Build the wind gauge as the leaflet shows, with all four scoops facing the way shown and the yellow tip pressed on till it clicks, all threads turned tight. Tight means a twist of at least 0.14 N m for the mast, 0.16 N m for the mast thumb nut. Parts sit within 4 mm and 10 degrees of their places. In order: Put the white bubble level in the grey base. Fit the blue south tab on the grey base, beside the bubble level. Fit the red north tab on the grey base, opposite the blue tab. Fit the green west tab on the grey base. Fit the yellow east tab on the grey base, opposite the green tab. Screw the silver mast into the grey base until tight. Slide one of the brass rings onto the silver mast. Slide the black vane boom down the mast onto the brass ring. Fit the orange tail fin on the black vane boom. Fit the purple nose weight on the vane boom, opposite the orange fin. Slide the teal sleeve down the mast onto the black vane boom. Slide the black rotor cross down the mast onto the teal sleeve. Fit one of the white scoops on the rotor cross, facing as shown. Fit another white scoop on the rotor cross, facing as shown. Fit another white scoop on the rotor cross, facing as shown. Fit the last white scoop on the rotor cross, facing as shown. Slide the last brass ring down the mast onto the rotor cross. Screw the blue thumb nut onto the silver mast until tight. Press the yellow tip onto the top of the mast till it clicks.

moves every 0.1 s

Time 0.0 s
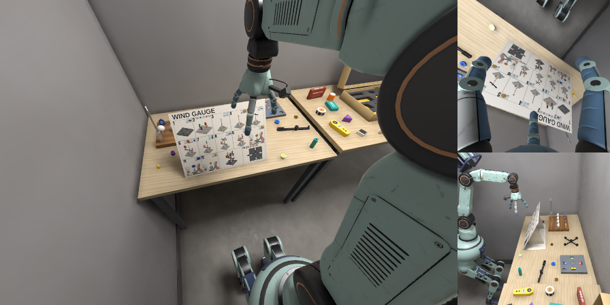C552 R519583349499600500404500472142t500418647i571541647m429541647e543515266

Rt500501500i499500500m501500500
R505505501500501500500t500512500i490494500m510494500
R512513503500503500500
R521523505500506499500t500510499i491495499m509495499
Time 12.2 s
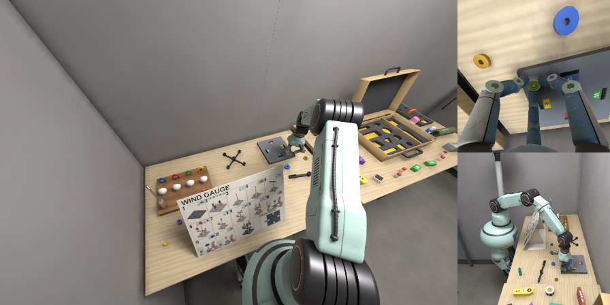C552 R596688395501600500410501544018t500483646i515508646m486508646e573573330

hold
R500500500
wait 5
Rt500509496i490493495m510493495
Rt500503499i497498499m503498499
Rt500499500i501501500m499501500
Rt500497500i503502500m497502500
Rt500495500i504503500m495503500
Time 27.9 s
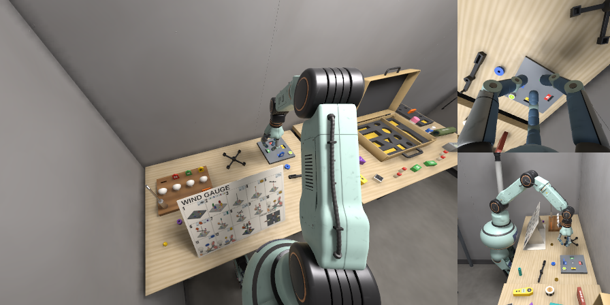C552 R555663385505600495467507594025t500480647i518511646m482510647e551549321

R442490483499498500500
R442492483499498499500
R442493483499498499500
R441494483499498499500
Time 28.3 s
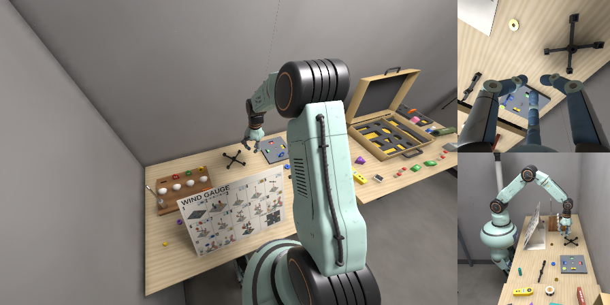C552 R529659377507600494465508593025t500480647i518511646m482510647e538543315

R441494483500499498500
R442494483500499498500
R442494483500499499500
R442496484501499499500
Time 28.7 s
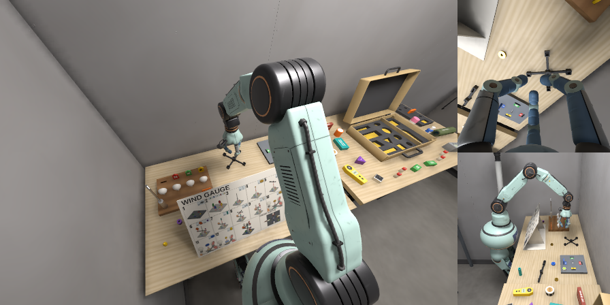C552 R506657370510599494464509593025t500480647i518511646m482510647e525542310

R441496484502499498500
R441497484502499498500
R441498485502499498500
R441499485502500498500
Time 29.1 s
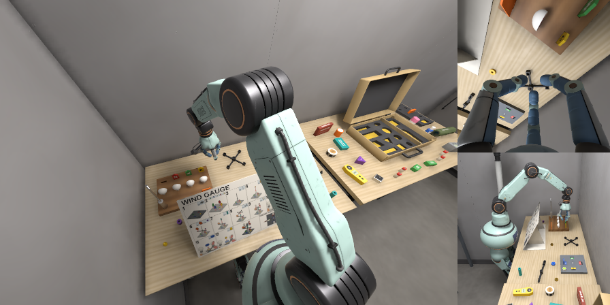C552 R477656362515599498463507592025t500480647i518511646m482510647e511544306

R441500485502501499500
R441501485503501499500
R440503485503500499500
R441506486503500500500
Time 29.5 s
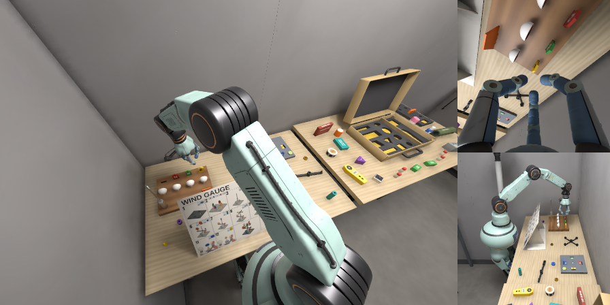C552 R451656356517599502464504593025t500480647i518511646m482510647e497551303

R441509485503501500500
R445514485503502500500
R450519486503502501500
R464524490
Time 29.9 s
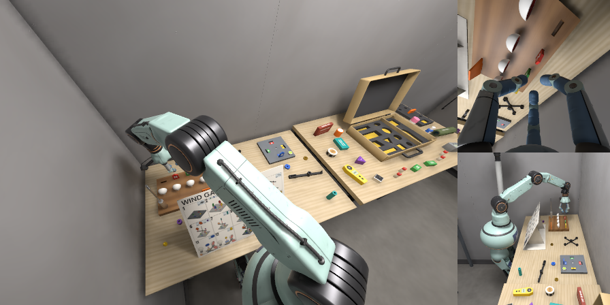C552 R428663350517598505466501594025t500480647i518511646m482510647e483566299

R478527494501501501500
R491523498
R499516500
R502508500500500501500
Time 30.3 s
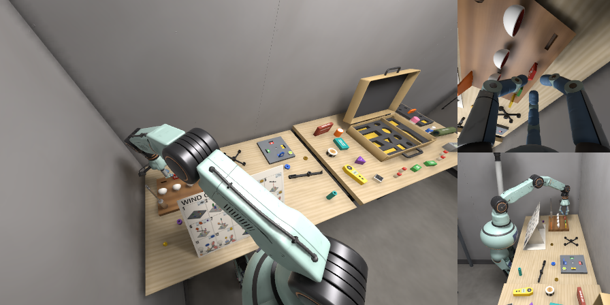C552 R425672348517598506467500594025t500480647i518511646m482510647e479575299

R501503500
hold
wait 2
R502507501
R503515501500501500500
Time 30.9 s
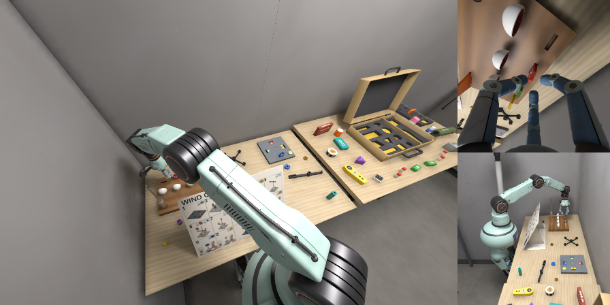C552 R425673349516599506467500594025t500480647i518511646m482510647e479575300

R504520501
R504520502
R503516501
R502511501
